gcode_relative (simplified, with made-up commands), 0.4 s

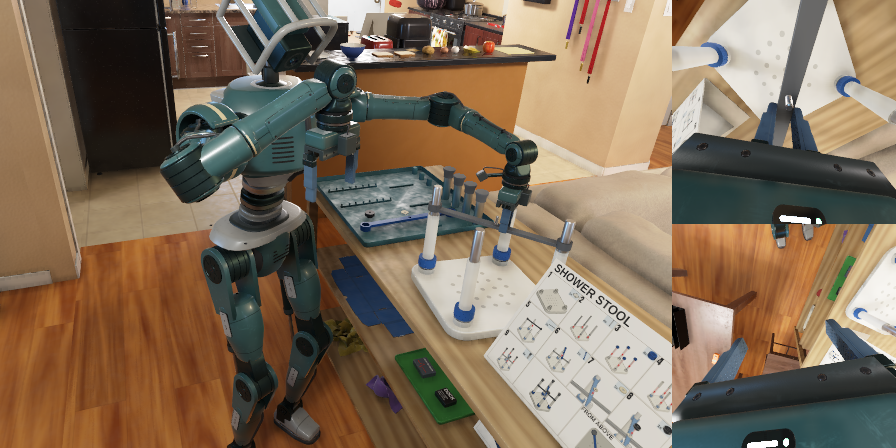R 377 -178 478, 0 0 -100, 0 100 0, 110. L 559 342 248, -1 0 -100, -14 99 0, 21. Base. Camera 976 -914 909, -54 69 -48, 77 64 4

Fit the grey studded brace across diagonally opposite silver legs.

T2 G91 G1 X-0.7 Y-0.1 Z-9.8 A0.0 B0.0 C0.0 S44.2
